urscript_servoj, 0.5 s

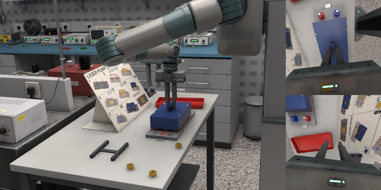R joints 78 40 -101 116 -107 77 -2, 506 -179 120, -1 0 -100, 99 -16 -1, 42. L joints 73 23 -110 135 -121 84 27, 337 69 95, 1 1 -100, -100 0 -1, 16. Torso joints 875. Base. Camera -133 1546 633, 36 -88 -29, -93 -36 -5
servoj([1.3667, 0.7053, -1.7672, 2.0327, -1.8611, 1.3502, -0.0364]) # right
rq_move(170) # right
servoj([1.2694, 0.4004, -1.9158, 2.3603, -2.1044, 1.4695, 0.4725]) # left
rq_move(224) # left
set_torso([0.875])
set_base([0.000, 0.000, 0.0000])

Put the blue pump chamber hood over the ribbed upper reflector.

servoj([1.3657, 0.7051, -1.7678, 2.0311, -1.8618, 1.3491, -0.0374]) # right
servoj([1.2482, 0.4008, -1.9320, 2.3384, -2.1335, 1.4586, 0.4629]) # left
rq_move(255) # left
set_base([0.000, 0.000, -0.0002])
